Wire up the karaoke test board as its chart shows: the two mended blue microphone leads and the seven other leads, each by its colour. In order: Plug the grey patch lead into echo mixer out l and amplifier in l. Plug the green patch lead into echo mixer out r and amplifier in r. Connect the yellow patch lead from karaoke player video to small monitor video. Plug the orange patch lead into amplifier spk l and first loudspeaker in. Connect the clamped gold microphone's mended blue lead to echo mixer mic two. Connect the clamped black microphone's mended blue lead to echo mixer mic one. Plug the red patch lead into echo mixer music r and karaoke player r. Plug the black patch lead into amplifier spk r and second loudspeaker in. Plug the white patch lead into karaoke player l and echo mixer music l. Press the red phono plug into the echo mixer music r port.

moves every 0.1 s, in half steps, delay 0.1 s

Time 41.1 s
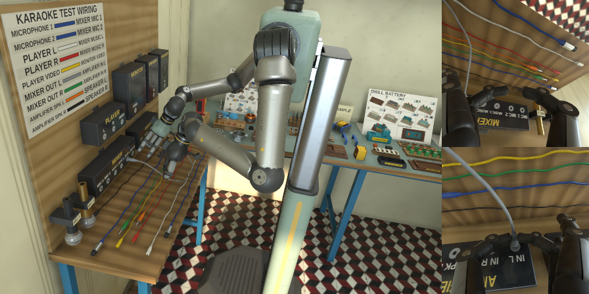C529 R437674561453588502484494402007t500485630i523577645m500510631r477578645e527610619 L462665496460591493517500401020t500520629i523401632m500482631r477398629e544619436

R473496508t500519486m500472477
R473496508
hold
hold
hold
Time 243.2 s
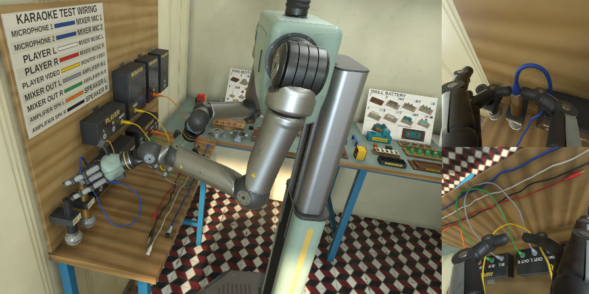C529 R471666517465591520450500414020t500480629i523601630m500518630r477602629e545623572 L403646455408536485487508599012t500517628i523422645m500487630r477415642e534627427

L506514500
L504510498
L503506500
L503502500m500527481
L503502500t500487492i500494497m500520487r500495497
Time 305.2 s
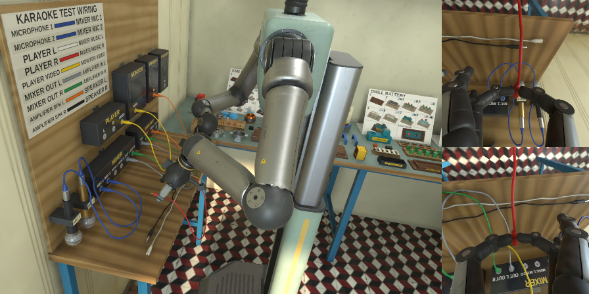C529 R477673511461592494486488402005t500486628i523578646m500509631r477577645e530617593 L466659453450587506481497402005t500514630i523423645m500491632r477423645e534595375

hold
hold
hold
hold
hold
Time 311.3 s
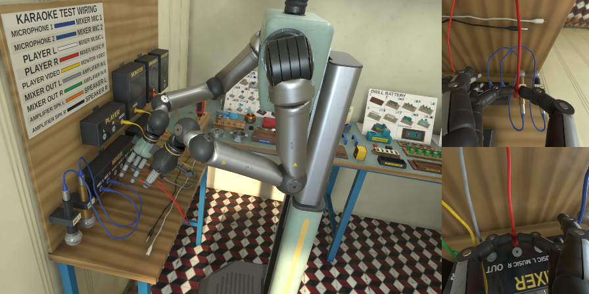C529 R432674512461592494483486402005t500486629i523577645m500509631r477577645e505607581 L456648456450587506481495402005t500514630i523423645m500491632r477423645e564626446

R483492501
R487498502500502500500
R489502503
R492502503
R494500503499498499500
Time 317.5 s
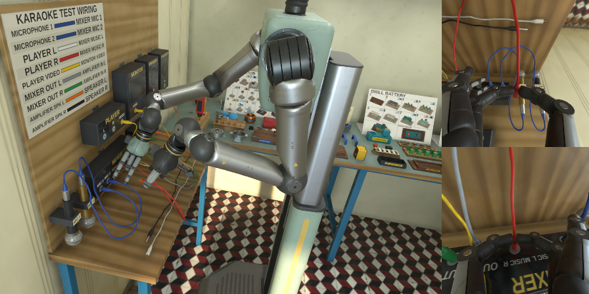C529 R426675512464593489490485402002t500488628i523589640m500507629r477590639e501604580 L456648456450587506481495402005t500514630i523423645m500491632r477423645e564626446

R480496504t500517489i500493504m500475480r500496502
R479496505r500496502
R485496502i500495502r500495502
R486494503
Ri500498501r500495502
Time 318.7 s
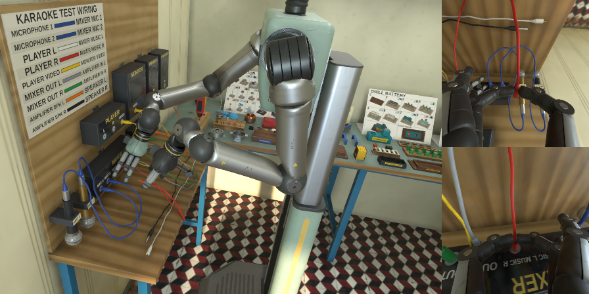C529 R425676512464593490490485402001t500489627i523579645m500507629r477580644e501604580 L456648456450587506481495402005t500514630i523423645m500491632r477423645e564626446

Rt500492502i500518488m500510501r500518487
Rt500492502i500512491m500510502
R503498503t500493502i500507494m500505501
R509492505t500494501i500504496m500501500
R517482502t500495501i500504496
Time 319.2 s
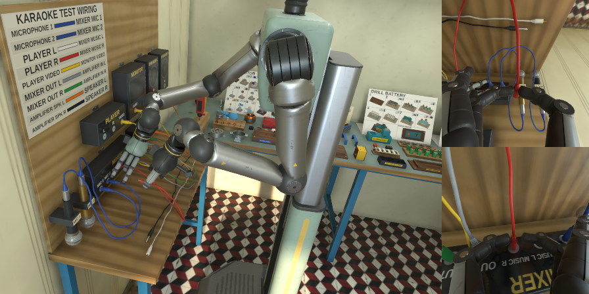C529 R425675512464593489490485402018t500482629i523600631m500518631r477602630e501604580 L456648456450587506481495402005t500514630i523423645m500491632r477423645e564626446

R531476499i500504496
R548474492t500499500
R565482489t500502500
R581492485
R594498483t500503500
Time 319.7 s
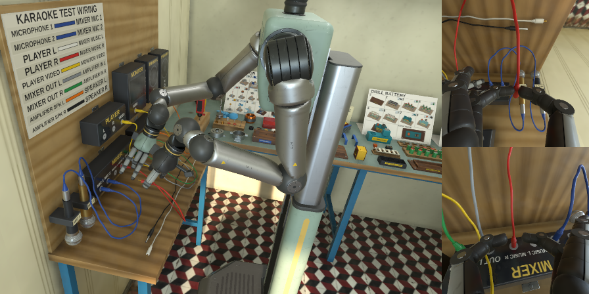C529 R435670511464593489490485402021t500478629i523600631m500518630r477602629e506607582 L456648456450587506481495402005t500514630i523423645m500491632r477423645e564626446

R600500483
R603500486501500501500
R594500489504502504500
R559500495e527516495 Le504500490
R518500498e503504494 Le512498478
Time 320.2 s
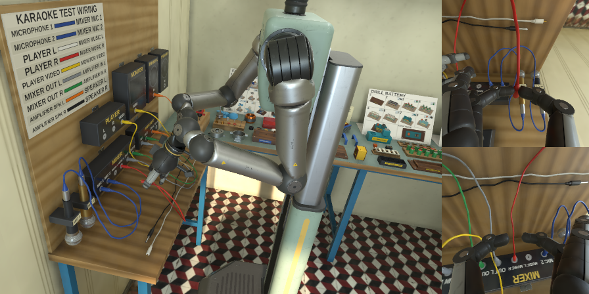C529 R462670507462592490490486402019t500481629i523600631m500518630r477602629e520616583 L456648456450587506481495402005t500514630i523423645m500491632r477423645e564626446

Re497500494 Le513498474
Le512496473
Le510496471
L504498501e509496473
Le507496474
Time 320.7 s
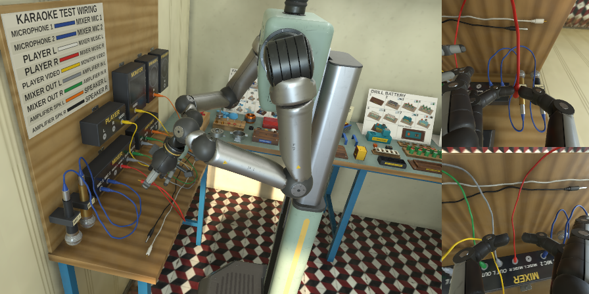C529 R464670506462592491489486402019t500481629i523600631m500518630r477602629e520616583 L456648456450587506481495402005t500514630i523423645m500491632r477423645e567625440

R517498508506502505500e517508502 L507502501e509496467
R539498520515508516500e530510514 L513510501e514492456
R548496531521512522500e515498528 L519510515
R538494538521514525500e493486529 L523506534
R528494550519516523500e494488527 L516498553m500517488
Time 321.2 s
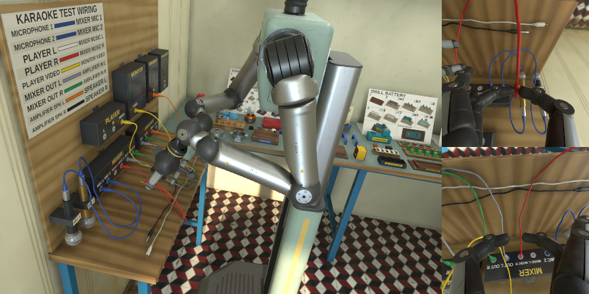C529 R470669511453588502485494401019t500481629i523600631m500518630r477602629e525617586 L458650458450587505481495402005t500514630i523423645m500491632r477423645e569623427

R528494564518522519500e514494529 L511488570t500488492i500499500m500520486
R534492575510526509500e543502536 L508474583t500486491m500522483
R537490583500528500500e573508542 L506464587t500484490m500524481
R536490576493526490500e591512537 L500454592t500483488m500526478
R528492558488522484500 L491448590t500484489i500501500m500525480
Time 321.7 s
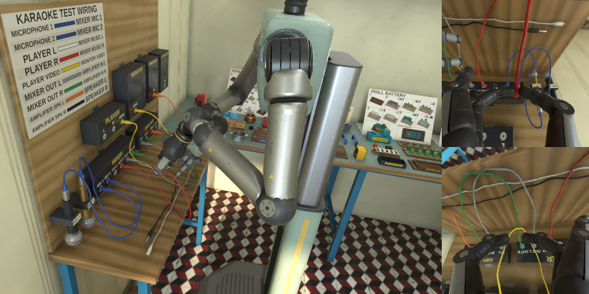C529 R478667529446581523465503407019t500481629i523600631m500518630r477602629e533616596 L461645476450586505481495402005t500514630i523422645m500491632r477423645e544620406

R520494543487516482500 L476450582t500487492i500502501m500521485r500503501
R513494533489512485500 L458456573t500491494i500503501m500516489
R507494522494510489500 L444466558500500497500i500502500r500501500
R506496514495506493500 L438474544500500494500i500500499r500499500
R506496508497504497500 L438480529500500492500
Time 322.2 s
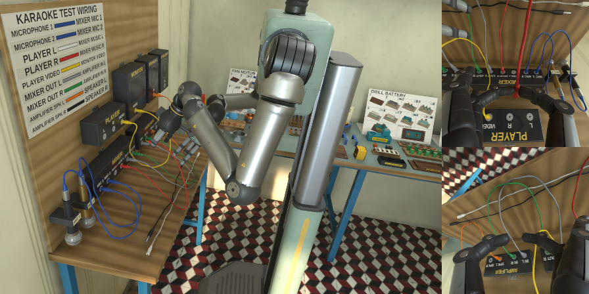C529 R484666541463590521451500413018t500481629i523600631m500517630r477602629e558620595 L452633498451587505481495402005t500514630i523425646m500491632r477425646e526625430

R503498503499502499500 L440484518500500492500
L444488511498500493500t500489493i500498500m500518487r500499499
L447490508498500493500t500490494i500499500m500516489
L456492506500500494500
L469492504500500497500
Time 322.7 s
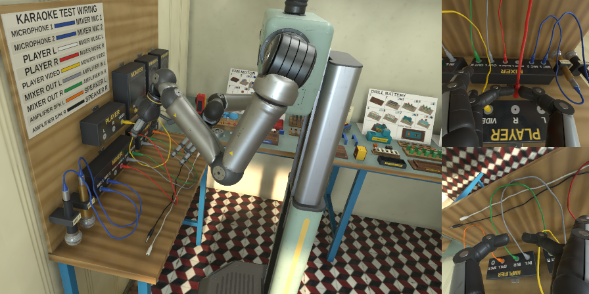C529 R484666542465591520449500414018t500481629i523600631m500517630r477602629e561621594 L435630503459591504480496402005t500514630i523422645m500491632r477423645e516622448

L485494502
L496496499500500500500
hold
hold
hold
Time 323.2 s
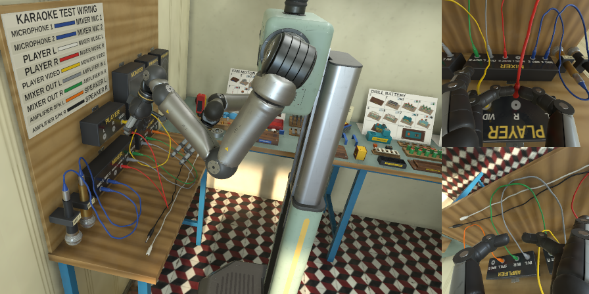C529 R484666542465591520449500414018t500481629i523600631m500517630r477602629e561621594 L430629504460592504480496402005t500514630i523423645m500491632r477423645e513621452

hold
hold
L501500496
hold
hold
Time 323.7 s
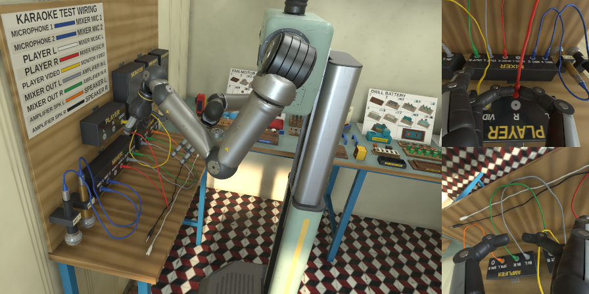C529 R484666542465591520449500414018t500481629i523600631m500517630r477602629e561621594 L430629504460592504480496402005t500514630i523423645m500491632r477423645e513621451

L501496499
L492492500499500499500
L482488502498500496500
L479490502498500496500
L479492502500500497500
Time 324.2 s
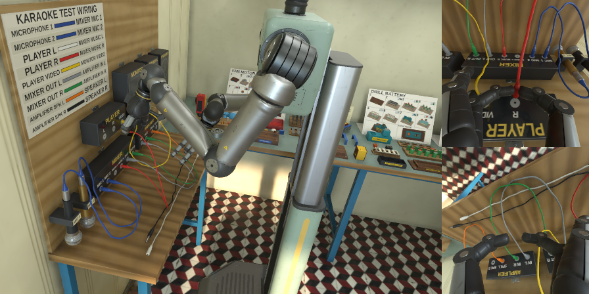C529 R484666542465591520449500414018t500481629i523600631m500517630r477602629e561621594 L428628504462592504480495402005t500514630i523423645m500491632r477423645e511620454

L483498501
L489500500
L490500499500502500500
L492500500
L494500500t500489493m500517488
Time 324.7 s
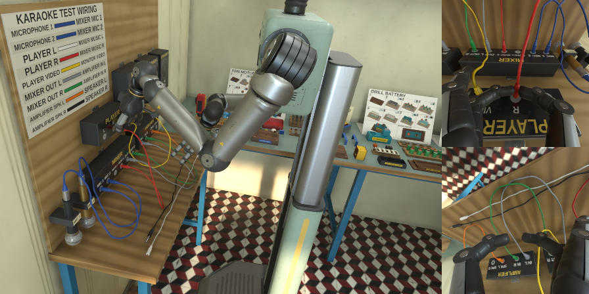C529 R484666542465591520449500414018t500481629i523600631m500517630r477602629e561621594 L423628505463593504479496402005t500514630i523423645m500491632r477423645e508618456

Lt500487492m500520486
Lt500485491m500522484
Lt500484489m500525481
Lt500482488m500527479
Lt500481486m500529476
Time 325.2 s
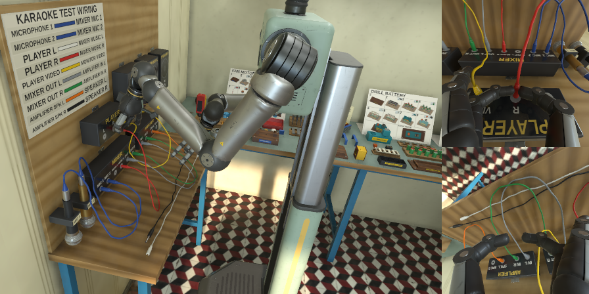C529 R484666542465591520449500414018t500481629i523600631m500517630r477602629e561621594 L423628505463593504479496402005t500514630i523423645m500491632r477423645e507618456

hold
hold
hold
L494498500500502500500
L490498502500504500500
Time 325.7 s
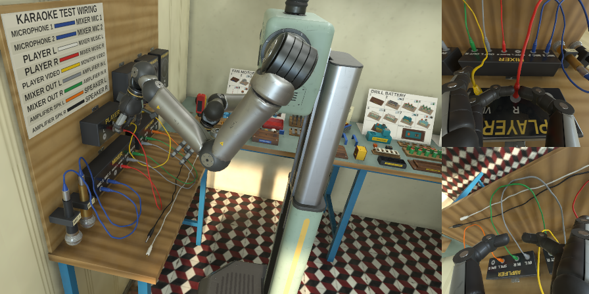C529 R484666542465591520449500414018t500481629i523600631m500517630r477602629e561621594 L423628505463593504479496402005t500514630i523423645m500491632r477423645e507618456

L490498502499504501500
L490498502500504503500
L489498500501504501500
R500500500 L487498502500504500500
L486498503500504500500
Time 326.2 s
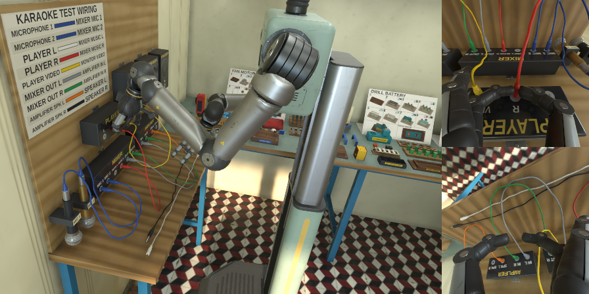C529 R484666542465591520449500414018t500481629i523600631m500517630r477602629e561621594 L422628505463593505475495403005t500514630i523422645m500491632r477423645e507617457

L486498503501504501500
L486496503
L483494504
hold
hold
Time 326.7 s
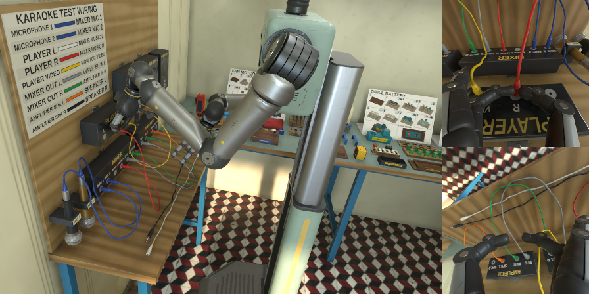C529 R485666542465591520449500414018t500481629i523600631m500517630r477602629e561621594 L421628505464593506472495404005t500514630i523422645m500491632r477422645e507617458

hold
L492496503
L496498502
L499498501t500486490i500494497m500521483r500493497
L503498500t500497496i500486492m500505493r500487494
L504498501t500504499i500481489m500493498r500478487
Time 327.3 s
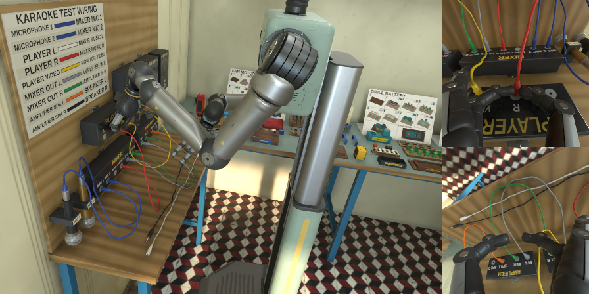C529 R484666542465591520449500414018t500481629i523600631m500517630r477602629e561621594 L421628505463593506472495404005t500514630i523421644m500491632r477422645e507617458

Lt500506499i500485490m500491499r500487492
Lt500506501i500489492m500490501r500487490
Lt500503501i500495495m500495501
L508502497t500501500i500496496m500499500
L511506497i500496496
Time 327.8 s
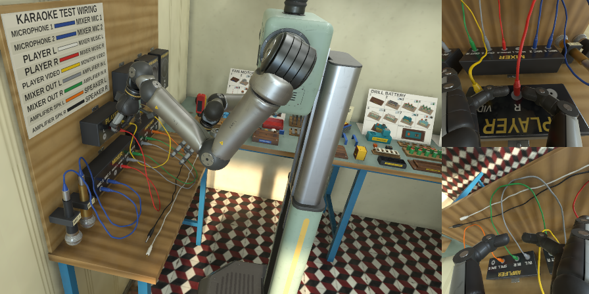C529 R484666542465591520449500414018t500481629i523600631m500517630r477602629e561621594 L421628505463593506473495404019t500519629i523401633m500482631r477399631e507617458

L513508495i500498498
L511508497
hold
L504498498i500495495
Lt500499500m500501500
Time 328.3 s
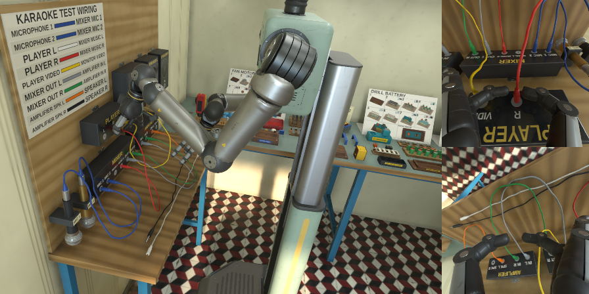C529 R484666542465591520449500414018t500481629i523600631m500517630r477602629e561621594 L423630505463593506473495404019t500519629i523403634m500482630r477397629e509619456

Lt500495500m500505500
hold
Lm500505500
Lt500497500m500505500
Lt500497500m500505500
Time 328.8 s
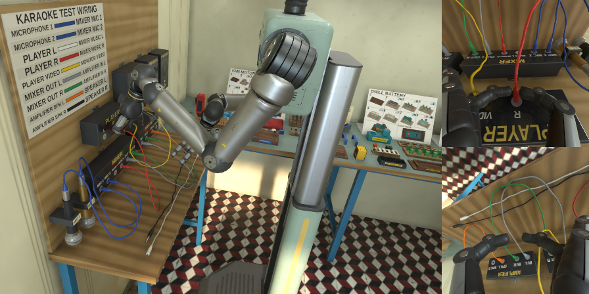C529 R484666542465591520449500414018t500481629i523600631m500517630r477602629e561621594 L423630505463593506473495404009t500515629i523402633m500488630r477397629e510619456

Lt500501500m500505500
Lt500499499m500504498
Lt500492495i500498498m500512492r500503502
Lt500486491i500501501m500519485r500506505
Lt500484489i500504503m500522483r500506505
